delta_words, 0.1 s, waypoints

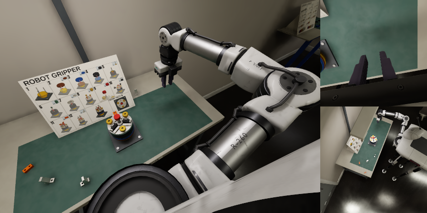R 33 419 482, -1 100 2, 86 0 52, 25. Base. Head -21 51. Camera 1470, 0 78 63, 100 0 0

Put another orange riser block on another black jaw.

R left 1 up 13 tipnear 1 tipright 1 open 12 B500501500 E501500
